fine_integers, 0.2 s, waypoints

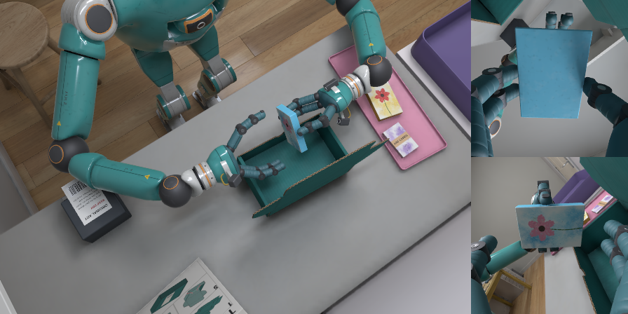R 552 -55 1012, 9 100 0, 71 -6 -70, 118, tips 0 -68 145, 12 67 146, -12 67 147. L 547 21 1007, -1 -100 -7, 70 -6 71, 65, tips 0 43 145, 12 -39 146, -12 -39 146. Base. Camera 772 -307 1948, -24 17 -96, 56 83 1
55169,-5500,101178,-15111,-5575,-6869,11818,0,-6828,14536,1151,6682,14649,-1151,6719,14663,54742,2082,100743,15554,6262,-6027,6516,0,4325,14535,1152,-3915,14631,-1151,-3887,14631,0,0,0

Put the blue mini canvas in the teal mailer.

55028,-5518,103781,-15067,-5653,-6959,11840,0,-6891,14608,1152,6689,14627,-1152,6730,14641,54602,2065,103442,15595,6176,-5924,5025,0,3076,14431,1152,-2925,14531,-1152,-2897,14530,19,-4,4
